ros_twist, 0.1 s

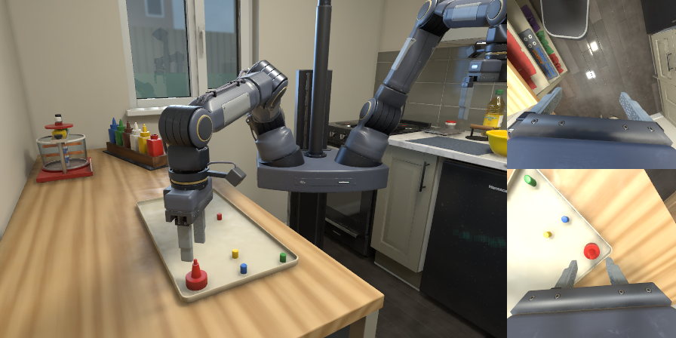R 653 -356 89, 0 0 -100, 98 -18 0, 54. L 432 309 305, 0 0 -100, 0 100 0, 110. Base. Camera 1163 -244 395, -96 0 -29, 0 100 0

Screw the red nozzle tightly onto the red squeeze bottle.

right_twist: {linear: {x: 0.003, y: 0.001, z: -0.052}, angular: {x: 0.00, y: 0.04, z: 0.00}}
right_gripper: {position: 0.048}
left_twist: {linear: {x: 0.000, y: 0.000, z: 0.000}, angular: {x: 0.00, y: 0.00, z: 0.00}}
left_gripper: {position: 0.110}
cmd_vel: {linear: {x: 0.000, y: 0.000}, angular: {z: 0.00}}
